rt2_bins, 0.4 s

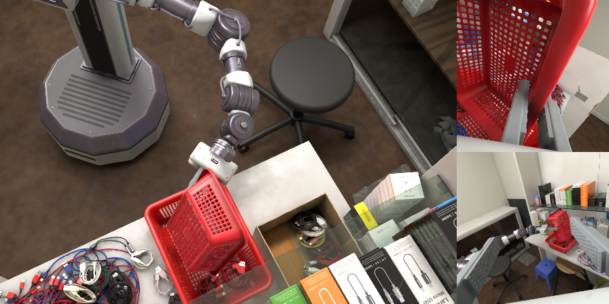R 446 6 566, -3 100 -7, 100 3 2, 104. L 561 610 214, 97 -23 1, -23 -96 16, 13. Camera 890 764 1370, -38 -8 -92, -31 95 4

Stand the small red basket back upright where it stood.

0 128 128 128 128 128 128 0 152 104 137 163 164 131 255
